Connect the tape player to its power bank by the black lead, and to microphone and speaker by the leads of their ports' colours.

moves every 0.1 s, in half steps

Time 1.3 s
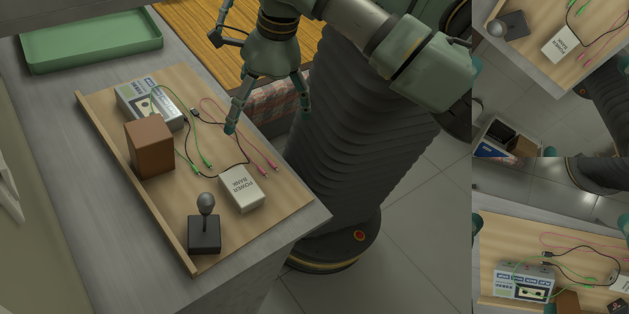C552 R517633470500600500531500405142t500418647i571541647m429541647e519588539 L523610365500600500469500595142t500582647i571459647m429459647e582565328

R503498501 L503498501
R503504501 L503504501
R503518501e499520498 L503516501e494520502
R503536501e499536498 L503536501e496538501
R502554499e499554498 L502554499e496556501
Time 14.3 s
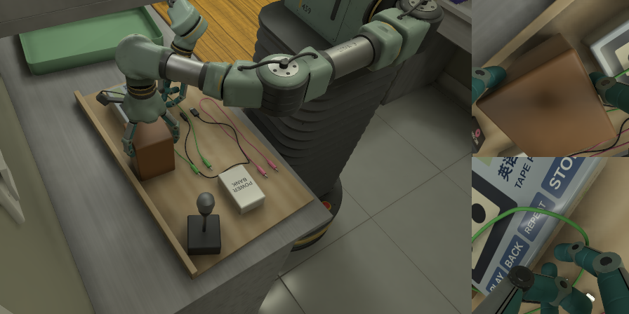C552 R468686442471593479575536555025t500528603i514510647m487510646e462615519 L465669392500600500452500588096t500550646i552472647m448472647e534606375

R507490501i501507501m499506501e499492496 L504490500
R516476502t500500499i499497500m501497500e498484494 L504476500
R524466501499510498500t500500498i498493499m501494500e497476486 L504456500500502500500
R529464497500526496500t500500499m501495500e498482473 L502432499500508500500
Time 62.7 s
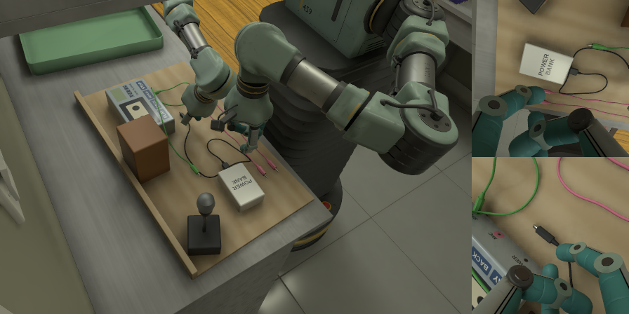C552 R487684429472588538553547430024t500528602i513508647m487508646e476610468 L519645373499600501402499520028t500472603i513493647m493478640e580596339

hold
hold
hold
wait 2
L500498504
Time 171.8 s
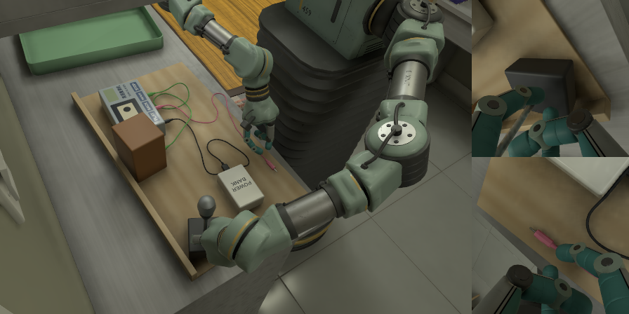C552 R540685401526590464448544573025t500528602i513508647m484509647e475614469 L507682331479590539543544421023t500472603i513492647m486493646e578606340

hold
hold
hold
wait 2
R511516496500498500500
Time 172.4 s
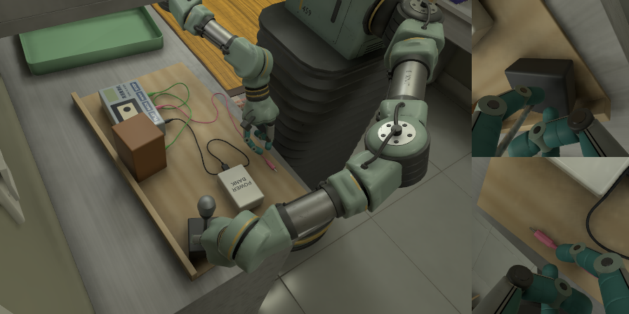C552 R540685401526590464448544573024t500528602i513508647m486508647e475614469 L507682331479590539543544421024t500471602i513492647m486493646e578606340

R520534490
R522544489500496500500
R514540492
R506530498
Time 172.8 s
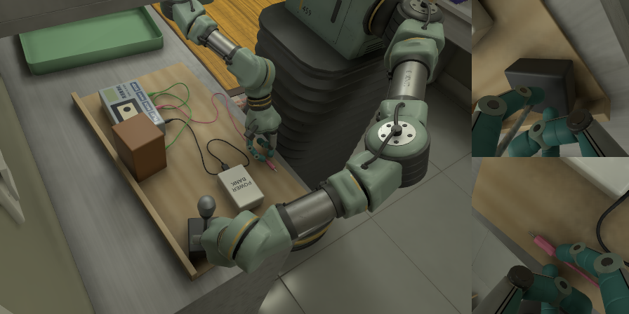C552 R543691399526590465446544572023t500528602i513508647m486508647e478618467 L507682331479590539543544421024t500471602i513492647m486493646e578606340

R501522502
hold
hold
Rm501501500
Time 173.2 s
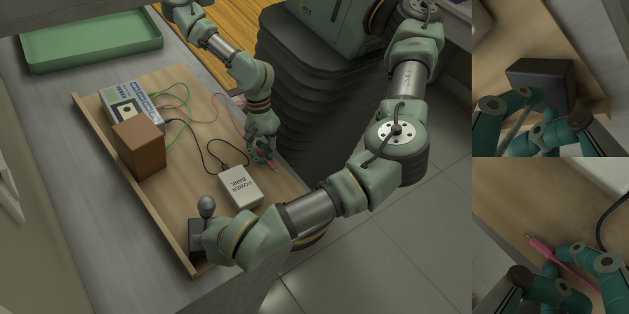C552 R543693400526590465446544572023t500528602i513507646m486507646e478620467 L507682331479590539543544421024t500471602i513492647m486493646e578606340

hold
Ri501502500m502503500
Ri501503501 L501498504
Ri491496498m511497498
Ri481490488m520491488
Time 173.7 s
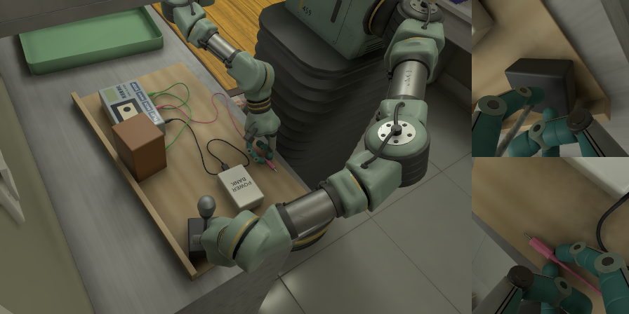C552 R543693399526590465446544572022t500528602i513507646m488507646e478620467 L507682331479590539543544421024t500471602i513492647m486493646e578606340

Rm517491489
Ri486494490m514494490
Ri488499493m512499493
Ri488501494m511500494
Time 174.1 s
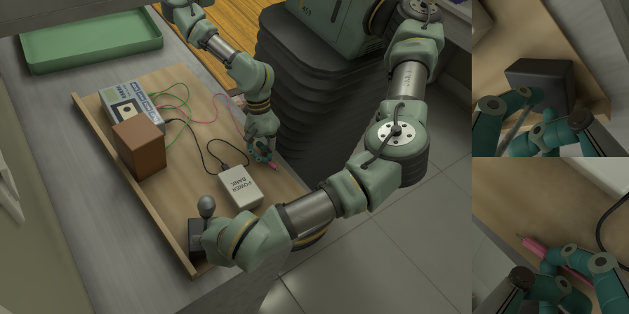C552 R543693399526590465446544572011t500528602i507500642m494501642e478621467 L507682331479590539543544421024t500471602i513492647m486493646e578606340

hold
Ri488500494
hold
hold
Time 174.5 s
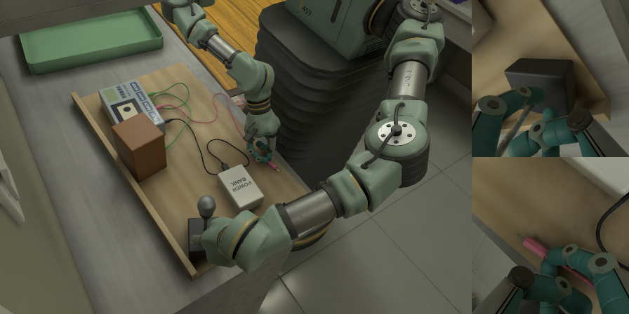C552 R543693399526590465446544572011t500528602i507501643m494502642e478621467 L507682331479590539543544421024t500471602i513492647m486493646e578606340

hold
R501498504
hold
hold
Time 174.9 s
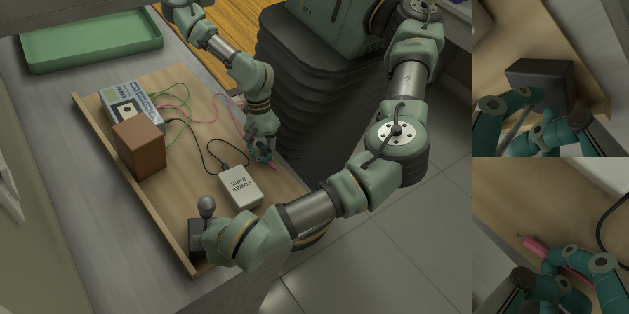C552 R543693399526590465446544572011t500528602i507501643m494502642e478621467 L507682331479590539543544421023t500471603i513492647m486493646e578606340

hold
R498464501500502500500
R489432500500504500500
R457412494503516501500
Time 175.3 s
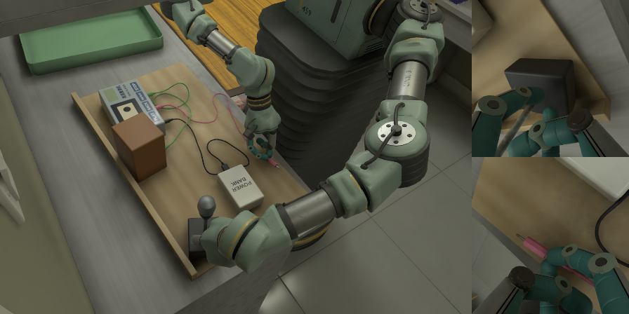C552 R542688399526590465447544573011t500528602i507501643m494502642e478618467 L507682331479590539543544421024t500471602i513492647m486493646e578606340

R422416488507528501500
R388440478510536503500
R368462471510538503500
R361482454508538503500
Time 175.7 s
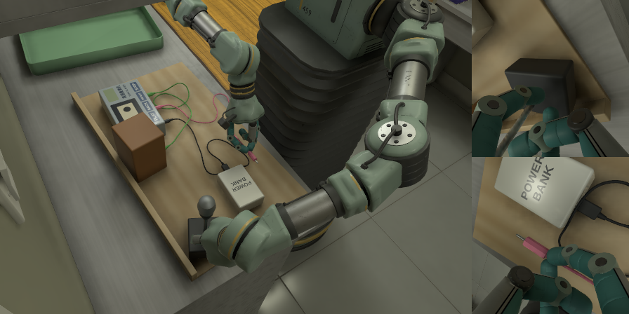C552 R528680396519592465459540582011t500528602i507501643m494502642e474609471 L507682331479590539543544421024t500471602i513492647m486493646e578606340

R367492437508538503500
R386496410506540504500
R408500388506540504500
R427516376504540505500
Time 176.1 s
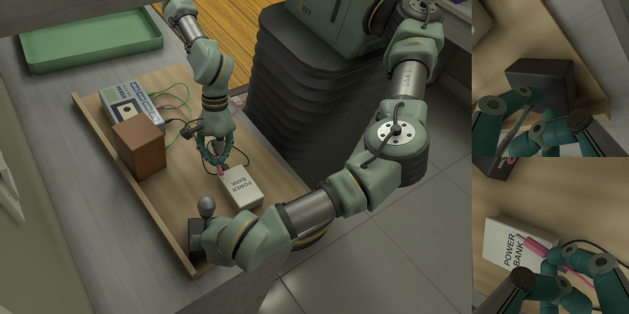C552 R508679384511593465476536590011t500528602i507501643m494502642e476608468 L507682331479590539543544421024t500471602i513492647m486493646e578606340

R443536379503540503500
R463560403501532504500
R479572431501522502500
R491558462499512503500
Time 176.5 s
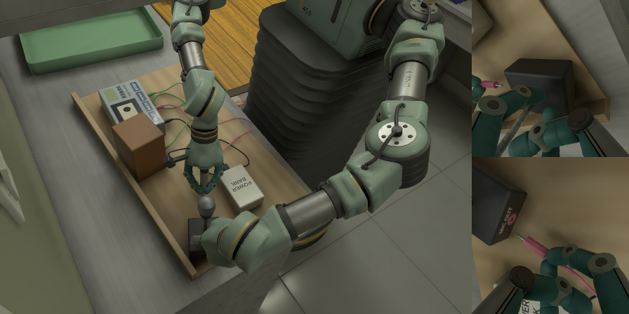C552 R500687367504594467493534594011t500528602i507501643m494502642e487614455 L507682331479590539543544421024t500471602i513492647m486493646e579606340

R498534484
hold
hold
R503500503
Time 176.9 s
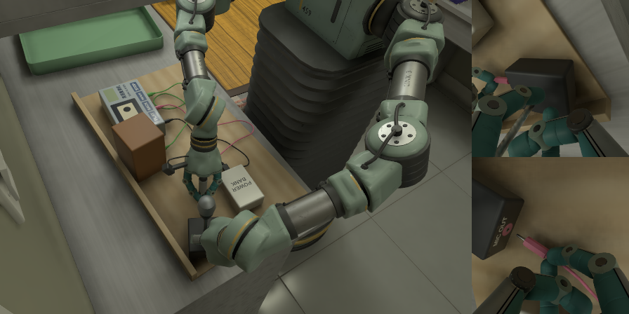C552 R500691364502594466495534594011t500528602i507501643m494502642e490617452 L507682331479590539543544421024t500471602i513492647m486493646e579606340

hold
hold
hold
R504496499498500501500 L501506504
R505496496496502500500 L502514506
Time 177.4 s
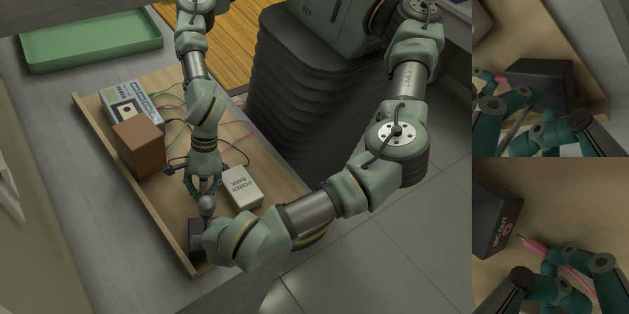C552 R500692364502594466495534594011t500528602i507501643m494502642e490617452 L507682331479590539543544421023t500471603i513492647m486493646e578606340

R504496494 L502522506
L502524506
L501516504
Lm500500501
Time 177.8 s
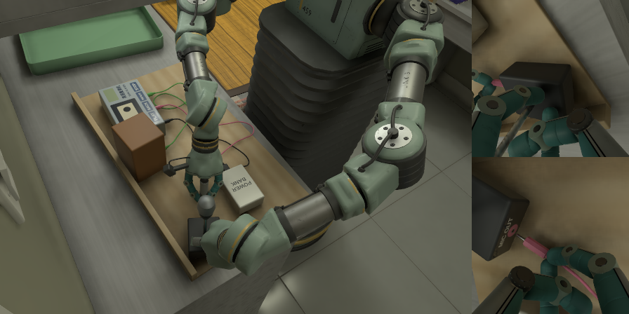C552 R500691363502593464496536593011t500528602i507501643m494502642e490618452 L507685331479590539543544421024t500471602i513492646m486492646e578608340

hold
Li500502501
L504512505i500504501m501503502
Li499505500m501504501
Li499507500m500506501
hold
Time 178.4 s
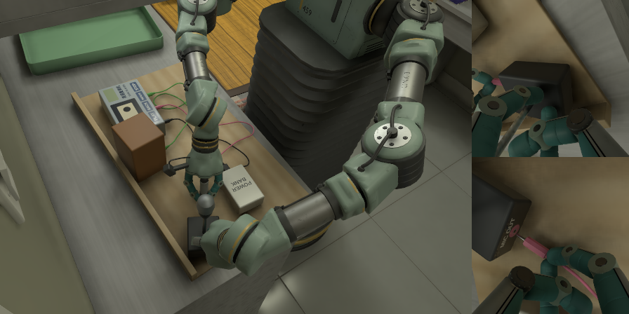C552 R500691363502593464496536593011t500528602i507501643m494502642e491618452 L507684331478589539542545421024t500472603i514491648m487491648e578608341

R500496500
R499498498 Li500501498m499501498
R498498494500502500500 Li500501497m498500497
R500498494 Li500501496m496500497
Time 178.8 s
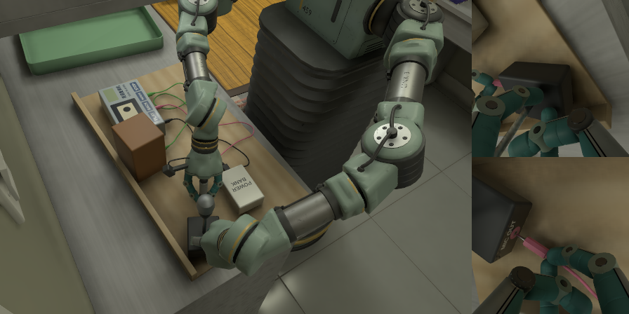C552 R500691362502593464496536593011t500528602i507501643m494502642e491618451 L507685331479589539542545421025t500471603i514490646m486490646e578608341

R501496493 Li499503497m497502497
R502496495 Li499506499m498505499
R502496495 Li499508502m500507502
hold
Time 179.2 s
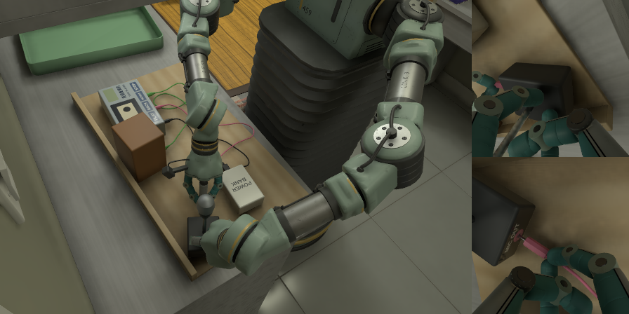C552 R500691361501593464497536593012t500528602i507501643m494502642e492618450 L507685331479589539542545421025t500471602i513491645m485491645e578608341

R502498499
Li501501501m502501501
hold
Li502501500m503501500
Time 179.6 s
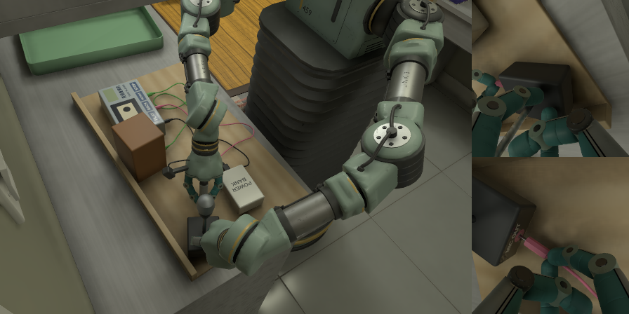C552 R500691361502593464497536593012t500528602i507502643m494502643e493618450 L507685331479589539542545421024t500472603i513491647m486491647e578608341

Li502503500m503503500
R499498498 L505518507i502505500m502505500
R499496492 L506522509i501507500m501506500
R501496487 L506522509
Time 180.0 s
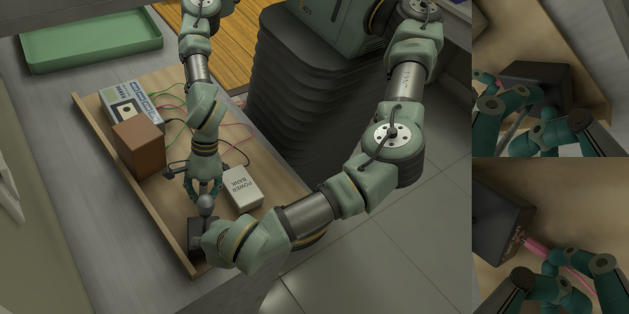C552 R500691361501593464497536593012t500528602i507502643m494503643e493618450 L506684331478589539542545421024t500471602i515491647m488492647e578608341

R501496482498500501500 L506524510
R503496481 L506524510i498501500m498500500
R503494480 L506524510m497500499
R503494480497500499500 L505524513i497500500m497499499
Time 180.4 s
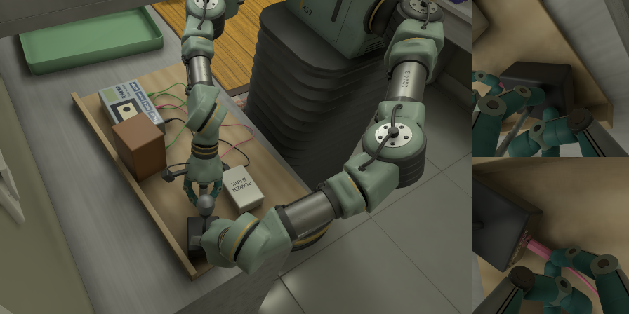C552 R500691358501593464497536593014t500528602i507505644m494506643e496619448 L507685331478589539542545421024t500472603i513492646m486492646e578608340

R502492478
R504494477 L503522512i500500502m501499501
R504494477 L501522513i503500504m504499503
R504494477496498500500 L502522514
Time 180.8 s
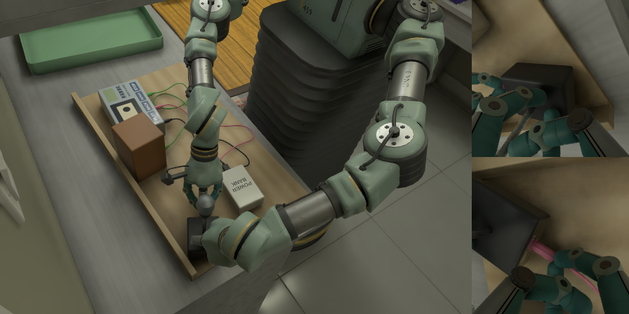C552 R500690356501593464497536593018t500528602i507509644m494510644e498619446 L507685332478590539543545421024t500471602i511493646m484493646e578608340

R505492474t500500499m511490492 L500522517
R504492473i488490492m511487492 Li504498501m503498500
R504494473i488490492m511487492 L501526519i505496501m505495500
R503494475 Li507493501m506492499
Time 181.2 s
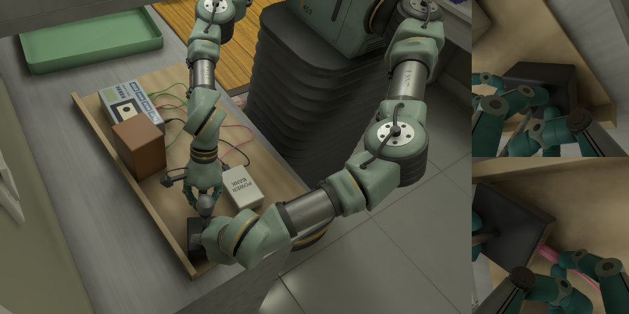C552 R500689354502593464497536593024t500528601i507514645m492515645e501619444 L506684332478590538543544421021t500472603i511496645m486494646e579608340

R505498481 L503524514i509489503m506491500
R503502497t500500501i488485491 L503522507i511485506
R503506512 L504518500i511484507m500497502
R503508523 L504510494
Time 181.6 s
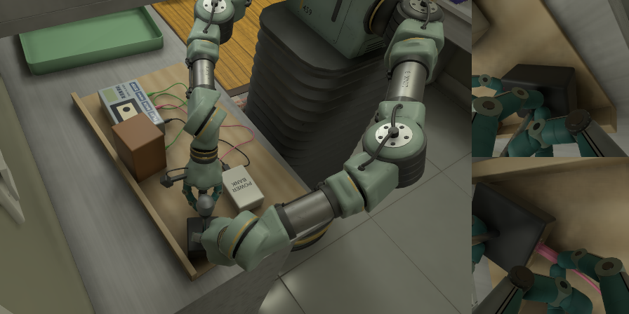C552 R500690355502593464497536593022t500528602i507511645m492512645e501619444 L507685332479590539543544421026t500472603i512488644m492484646e578609340

R501508530 L503502492
R501506530 L502500495
R502504525
R501500519i488499493m512498493 Lt500500499i497518499m491515499
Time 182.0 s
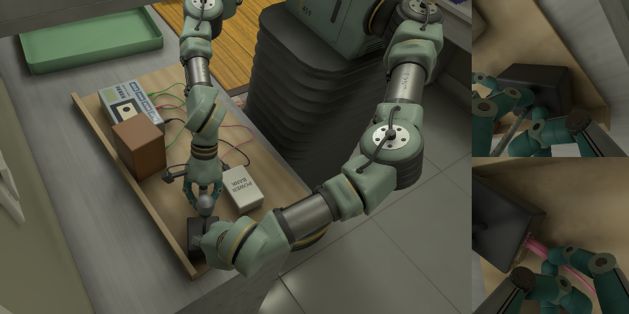C552 R500691358502593462496538593012t500528602i507501643m494502643e495619448 L507685331479589539543545421032t500471602i517481648m493483647e578609341

Rt500500499i487502494m511500495 Li496522498
Rm511501495 Lt500501500m490514498
Lt500500501m489514498
Lm491510499
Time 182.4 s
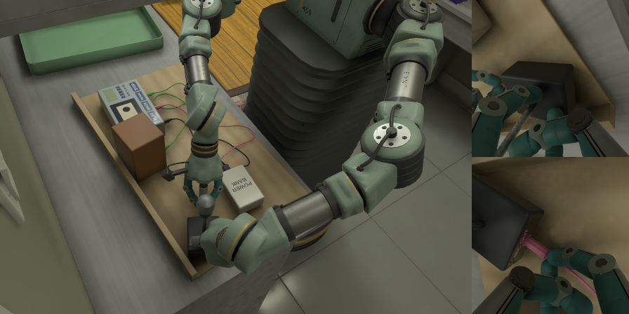C552 R500691359502592462496538592012t500528601i506502643m494502643e494619449 L506684332479589540542545422026t500472602i515490649m483498644e578608341

Lm494505502
Rt500500501i507504501m493504501
Ri510506500m490506500 Lm506490503
Ri509505499m491505499 Lm509485503
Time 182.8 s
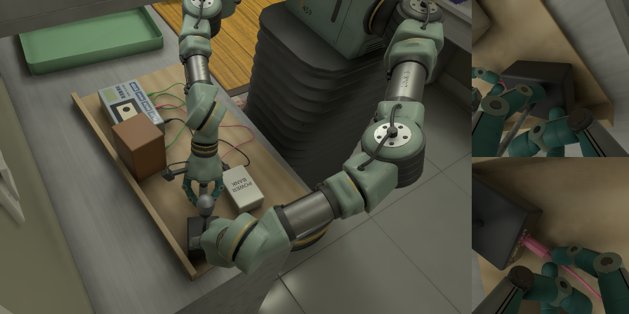C552 R500691359502593462496538592020t500528602i512506643m488506643e494619449 L506684331479589540543545421025t500471603i514493648m484496646e578608341

Ri509505501m491505501 Lm510486503
Rt500500499i502502503m498502503 Lm505493501
Ri499500504m501500504 Lm499503499
Rt500500499i497499503m503499503 Lm496506499
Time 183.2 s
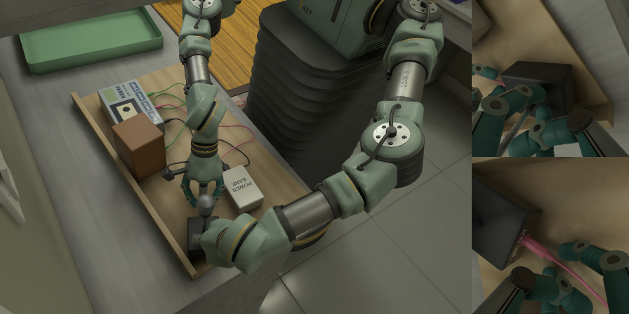C552 R500691359502593462496538593027t500528601i516508646m484509646e494619449 L507684331479589540543545422024t500471603i514493648m490487648e577608341

Lm496506499
hold
Rt500500501
Rm501500500
hold
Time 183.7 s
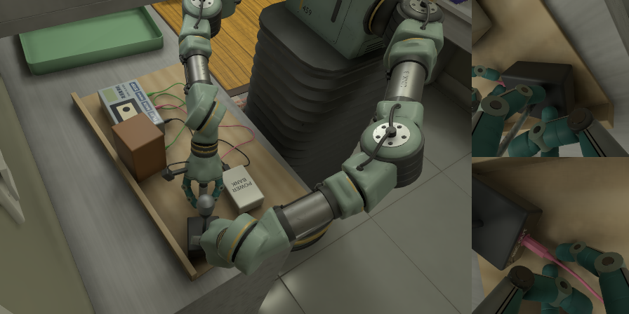C552 R500691359502593462496538593024t500528602i514507646m486508646e494619449 L507684331479589540543545422023t500471603i514493648m487492647e577608341

hold
hold
hold
hold
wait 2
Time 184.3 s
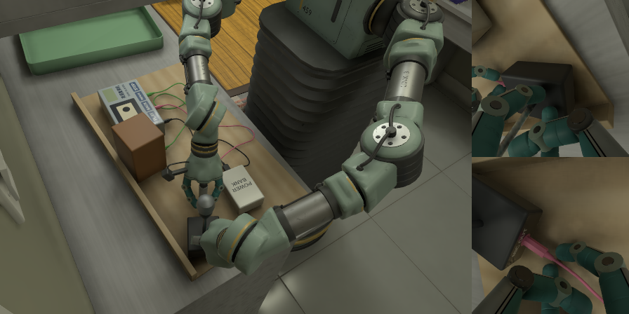C552 R500691359502593462496538593023t500528602i514507646m487508646e494619449 L507684331479589540543545422023t500471603i514493648m487492647e577608341

hold
R500468504 L506494498
R497438510 L509478494
R494408533503500501500 L520462481496500500500
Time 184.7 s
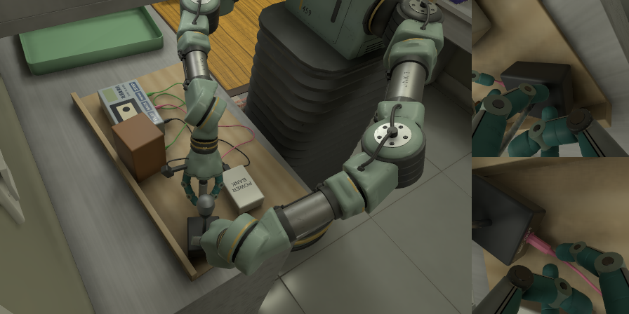C552 R500686359502593462496538593024t500528602i514507646m487508646e492616450 L507683330480590539543544421022t500471603i513500647m487492647e578608341

R491400564506500500500 L535450475496500500500
R488410600509500501500 L552442484493500499500
R483430625511500500500 L563442501490500496500
R479448642511500500500 L568446524489500494500
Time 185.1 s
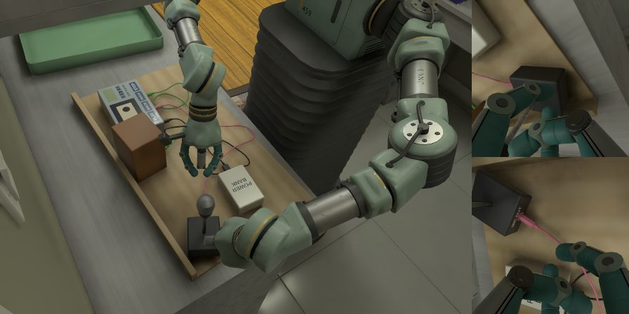C552 R498673373501594466496534594023t500528602i514507646m487508646e482604459 L515675328481591536543541420022t500471603i513503646m487492647e585601338

R477460647511500500500 L570450541488500492500
R477464647511500500500 L568456552489500494500
R479466646511500500500 L569458559489500494500
R480466648511500500500 L566460562489500494500
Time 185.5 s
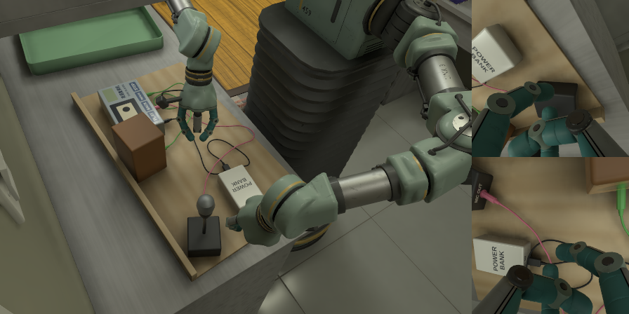C552 R494668396501596471496529596024t500528602i514507646m487508646e471597476 L525669335484594530545534417022t500471603i513503646m487492647e599594335

R480466648511500500500 L567460564489500494500
R478466649511500500500 L567460564489502494500
R477466647511500500500 L567460564491502495500
R477466647511500500500 L566460562491500495500t500500499e553476504
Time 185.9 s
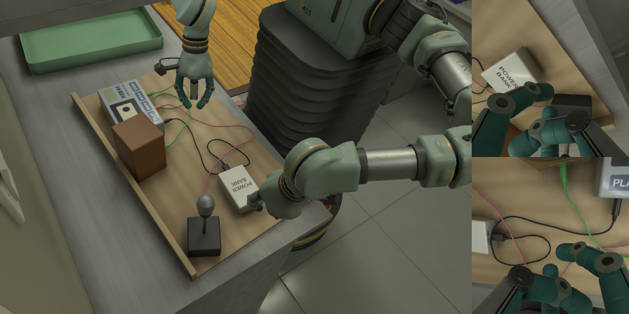C552 R490663419501597476496524597023t500528602i514507646m487508646e464591494 L535663344487596524545528415022t500471603i513503646m487492647e611590335

R479466646511500500500 L566462562491500493500
R479466646511500500500 L562462559491500493500
R479466642511500500500 L557466557491500495500
R480470629511500500500 L550468549491500495500
